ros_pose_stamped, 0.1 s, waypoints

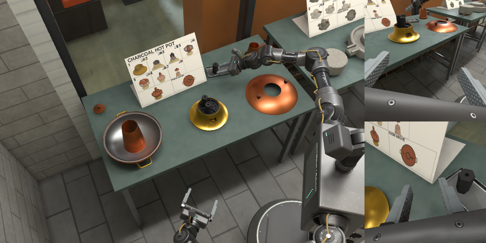R 598 -657 132, 83 -4 -56, -4 -100 0, 42. L 542 133 206, -12 -97 -20, -97 16 -18, 110. Base. Camera 436 681 1623, 16 -53 -83, -97 -23 -4
right_pose: {position: {x: 0.5978, y: -0.6574, z: 0.1320}, orientation: {x: 0.882, y: -0.020, z: 0.471, w: 0.011}}
right_gripper: {position: 0.0423}
left_pose: {position: {x: 0.5422, y: 0.1329, z: 0.2065}, orientation: {x: 0.458, y: -0.626, z: 0.460, w: 0.432}}
left_gripper: {position: 0.1100}
base: {forward: 0.0000, left: 0.0000, turn_left: 0.000}

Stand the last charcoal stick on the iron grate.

right_pose: {position: {x: 0.5977, y: -0.6907, z: 0.1255}, orientation: {x: 0.884, y: 0.000, z: 0.468, w: 0.003}}
left_pose: {position: {x: 0.5422, y: 0.1327, z: 0.2066}, orientation: {x: 0.458, y: -0.626, z: 0.460, w: 0.432}}
base: {forward: -0.0002, left: 0.0000, turn_left: 0.000}
